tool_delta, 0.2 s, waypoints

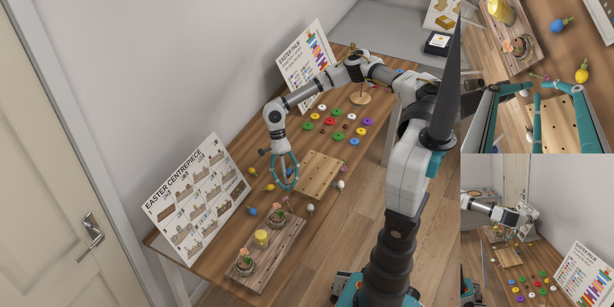R 91 1309 1106, 12 88 -46, 6 46 89, 21, tips 0 -17 199, 15 9 200, -15 9 200. Base. Camera 1388, -7 70 71, 100 10 0

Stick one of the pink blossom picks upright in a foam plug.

R500504506506497466501t500500500i500501500m499501500 B500500500
